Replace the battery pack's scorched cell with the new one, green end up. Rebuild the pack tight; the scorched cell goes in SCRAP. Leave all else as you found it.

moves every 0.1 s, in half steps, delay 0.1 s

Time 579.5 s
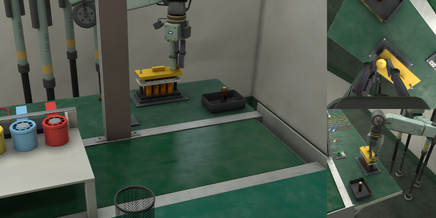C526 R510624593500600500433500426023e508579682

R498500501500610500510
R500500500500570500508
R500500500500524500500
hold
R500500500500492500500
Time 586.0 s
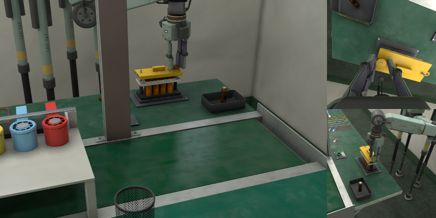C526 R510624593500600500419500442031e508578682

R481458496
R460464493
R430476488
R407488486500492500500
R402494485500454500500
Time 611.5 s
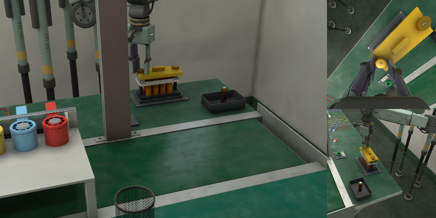C526 R480624583500600500597500474031e505569670

R501500502500382500500e499498503
R501500502500382500500e503506501
R498500501500382500500
R497500499500382500500e500500500
R498498501500384500500e502506499
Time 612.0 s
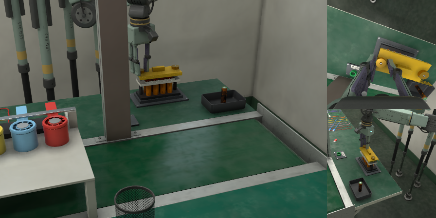C526 R480624583500600500573500568031e505569670

R500500500500382500500e504512499
R500500500500382500500e500498500
R497500499500382500500e498494501
R498500501500384500500e498498501
R500500500500382500500
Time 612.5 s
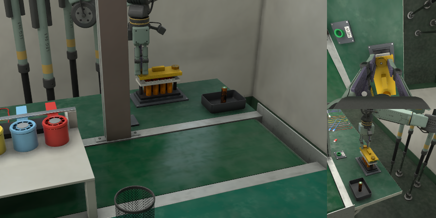C526 R480624583500600500461500592031e505569670

R502500499500392500486
R499500498500432500500e494482502
hold
R500500500
hold
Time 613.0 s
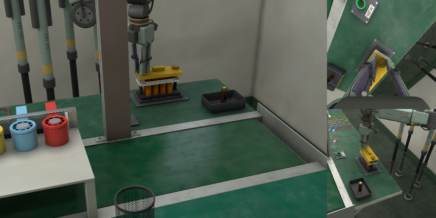C526 R480624583500600500420500560024e503565670

R500500500500500500500
R500500500500500500491
hold
hold
hold
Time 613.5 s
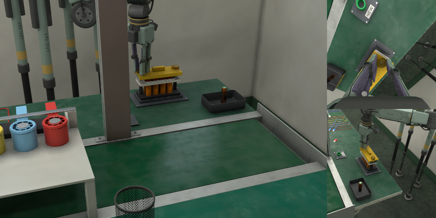C526 R480624583500600500420500560023e503565670

hold
hold
R500500500500550500500
R501500502500600500500
R501500502500616500500
R501500502500618500500
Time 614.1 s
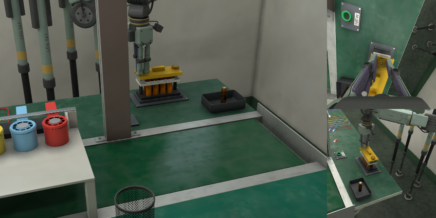C526 R480624583500600500466500594023e505571670

R502500499500618500500
R502500499500616500500e511540491
R502500499500618500500
R500500500500618500500e503514498
R500500500500618500500e500498500
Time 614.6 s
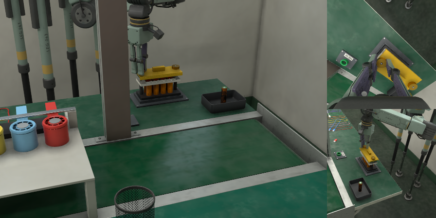C526 R480624583500600500569500572023e507579668

R502500499500618500500
R502500499500620500500e499496498
R502500499500620500500
R502500499500618500500e500500500
R501500497499620498500e498492501
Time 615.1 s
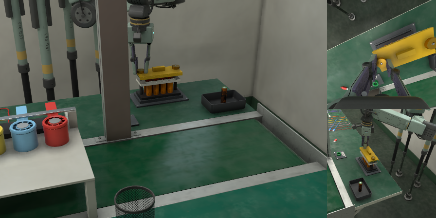C526 R480624583500600500595500470023e508579668

R501500497499618498500
R501500497500618500500e500502500
R501500497500618500500e498494501
R499500498497618499500
R499500498497620499500e499496503
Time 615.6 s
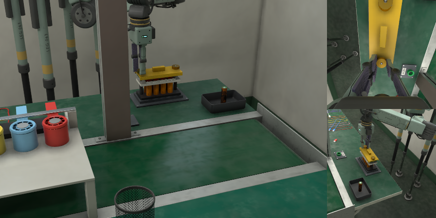C526 R480624583500600500515500401023e508580667

R499500498500618500500
R498500497500620500500e500498500
R499500498498618501500e498490504
R497500499498620501500
R497500499500620500500e501504497
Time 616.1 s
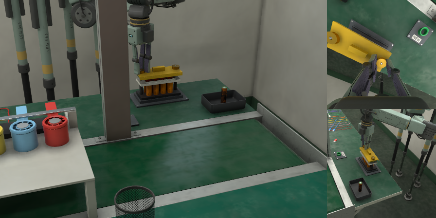C526 R480625583500600500418500442023e508580668

R497500499500620500500e499496498
R497500499500610500510
R500500500500568500508
R500500500500524500500
hold
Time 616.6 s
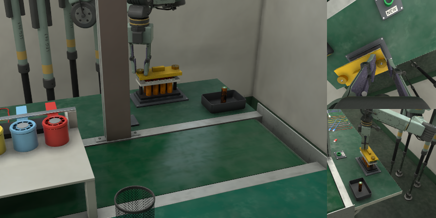C526 R480625583500600500401500514031e508581667

R500500500500492500500
R500500500500454500500
R500500500500412500500
R499500498500394500500
R501500497500390500500e490462507
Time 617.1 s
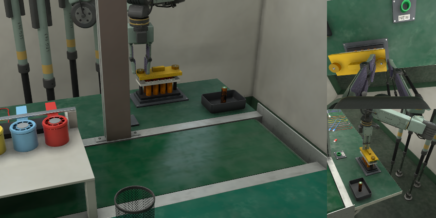C526 R480625583500600500409500460031e507577668

R502498499500390500500
R500498500500390500500
R500500500498388501500
R503500501498388501500e498494504
R503500501500388500500
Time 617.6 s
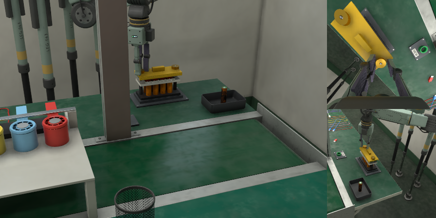C526 R480624583500600500489500401031e505569670

R500502500500388500500e502504499
R500500500500388500500e502504499
R501500502500390500500e504512499
R501500502500388500500
R500500500500390500500e500502500
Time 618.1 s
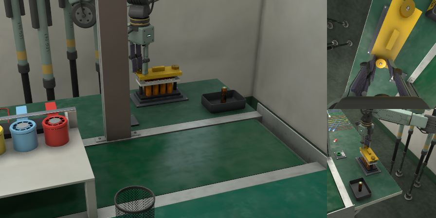C526 R480625583500600500581500442031e505570670

R500498500500390500500e502504499
R500500500500390500500e499496503
R501500502500388500500e501502502
R499500503500388500500
R500500500500390500500e503506501
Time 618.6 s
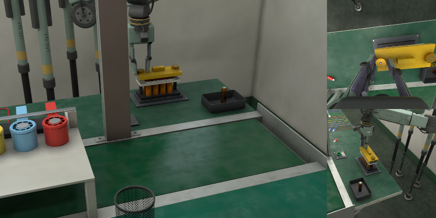C526 R480625583500600500591500541031e505569670

R500500500500388500500
R499502498500390500500e502504499
R498500501500388500500e500502500
R498500501500388500500e500500500
R500498500500390500500e500500500
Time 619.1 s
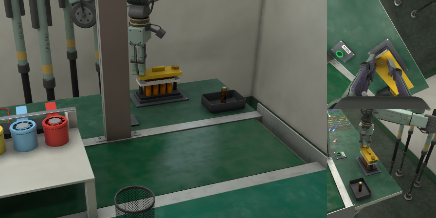C526 R480625583500600500519500598031e505570670

R499500498500392500500
R499500498500394500485e494484502
R498500501500434500500
Re503506501
hold
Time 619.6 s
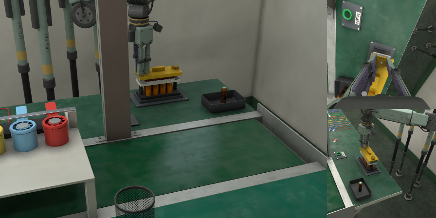C526 R480624583500600500442500582024e504567670

R500500500500500500500
hold
hold
hold
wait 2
R502500499500546500500
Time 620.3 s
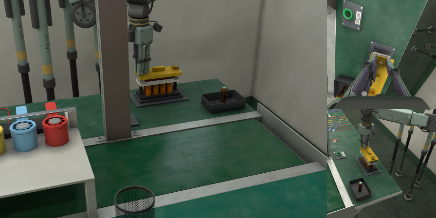C526 R480624583500600500442500581023e504568670

R503500501500594500500
R503500501500610500500
R502500499500612500500
R502500499500614500500e511538491
R502500499500612500500
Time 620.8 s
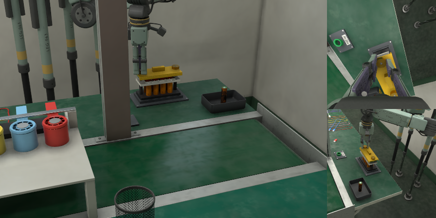C526 R480624583500600500525500597023e507577668

R502500499500610500500e503514498
R502500499499612498500e501500504
R502500499497610499500
R502500499500614500500e501502502
R501500497500612500500e498492501
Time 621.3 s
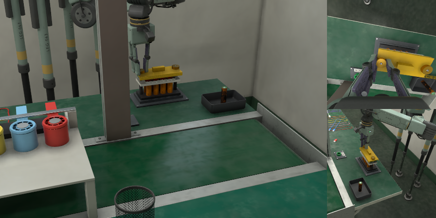C526 R480625583500600500596500528024e508580668

R501500497500612500490
R502500499500612500500e499496503
R503500501500614500500
R503500501499614498500e503510501
R502502499499616498500e498492501
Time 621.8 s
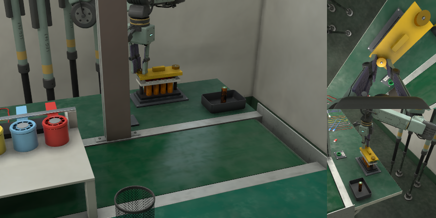C526 R480624583499600500580501439023e508580668

R502500499499612498500
R502500499499614498500e501504502
R499500498500616500500e498492501
R500500500500612500500
R502502499499612498500e499496503
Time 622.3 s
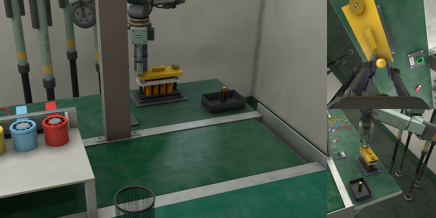C526 R480624583500600500486500401024e508579667

R500502500499616498500e498490504
R500502500500614500500
R500502500500608500500
R502502499500568500500
hold
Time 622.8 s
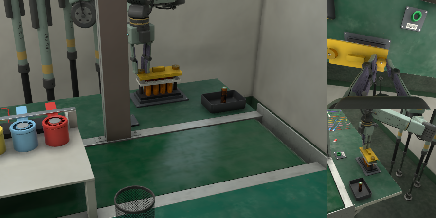C526 R480625583500600500406500466023e508582667

hold
R500500500
R500500500500502500508
hold
hold
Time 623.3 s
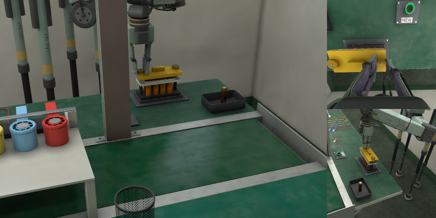C526 R480625583500600500404500471026e508582667

hold
hold
hold
R498478501e493468504
R498450504500500500540e485440510
R490422514499500498540e483438514
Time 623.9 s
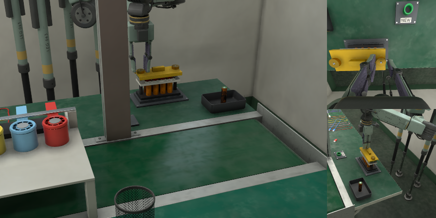C526 R480620583500600500404500471031e507576668

R482406524500500500540e484446515
R480414528500500500536
R482432524
R488468518
R492498510
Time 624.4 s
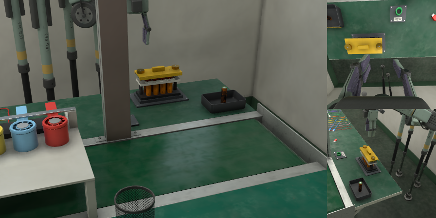C526 R475600590501600499404500471069e503565671

R498510504
R500510500
hold
R500502500
hold
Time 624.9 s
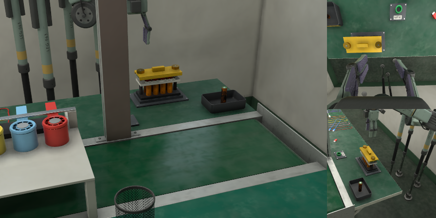C526 R475602590500600500404500471072e504566672

hold
hold
hold
hold
hold
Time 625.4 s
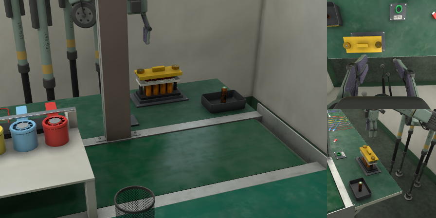C526 R475602590500600500404500471072e504566672

hold
hold
hold
hold
hold
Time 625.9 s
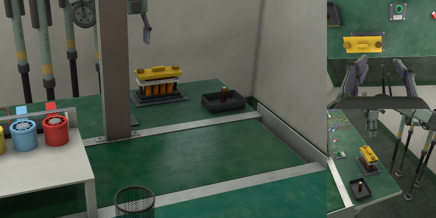C526 R475602590500600500404500471072e504566672

done
